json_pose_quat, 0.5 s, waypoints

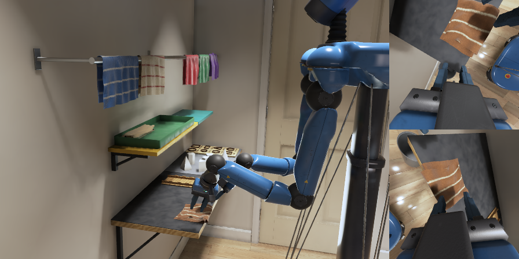R 497 28 844, 65 16 -74, 75 -20 62, 46. L 514 180 860, 36 -22 -91, -92 -27 -29, 31. Base. Camera 213 1439 1468, 24 -95 -22, -97 -25 2
{"right": {"position": [0.497, 0.028, 0.844], "rotation": [0.165, 0.707, 0.609, 0.320], "gripper": 0.046}, "left": {"position": [0.514, 0.180, 0.860], "rotation": [0.023, -0.768, 0.603, -0.215], "gripper": 0.031}, "base": [0.000, 0.000, 0.000]}

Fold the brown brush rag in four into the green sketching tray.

{"right": {"position": [0.537, 0.004, 0.846], "rotation": [0.066, 0.761, 0.567, 0.307], "gripper": 0.042}, "left": {"position": [0.541, 0.163, 0.853], "rotation": [-0.080, -0.832, 0.527, -0.153], "gripper": 0.028}}
